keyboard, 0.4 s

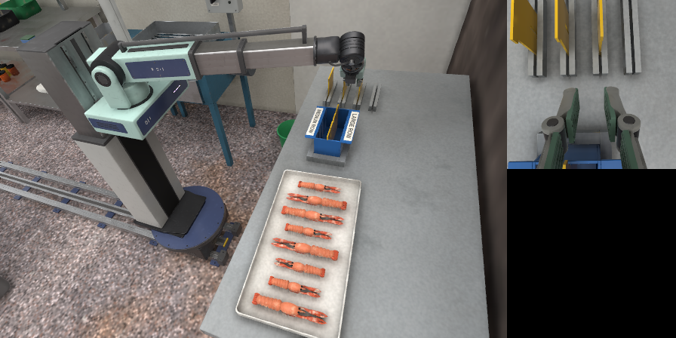R 260 638 958, 20 83 53, 93 0 -36, 24. Base. Camera 799, -11 73 67, 99 15 0

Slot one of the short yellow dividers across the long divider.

> d29 f17 w50
